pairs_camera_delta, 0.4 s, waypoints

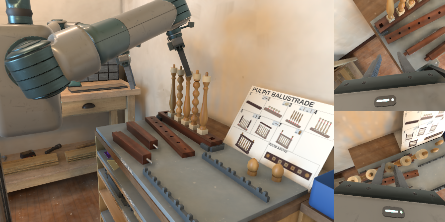R 98 -179 1190, 35 89 28, 1 30 -95, 32. L -178 -133 1341, 23 92 31, 8 30 -95, 60. Base. Camera 497, 3 -95 -30

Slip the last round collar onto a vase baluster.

R: position x=+0 y=+1 z=+1 rotation rx=-0.1 ry=+0.0 rz=+0.0 grip=+14 | L: position x=+0 y=+0 z=+0 | base forward=+0 left=+0 turn_left=+0.0
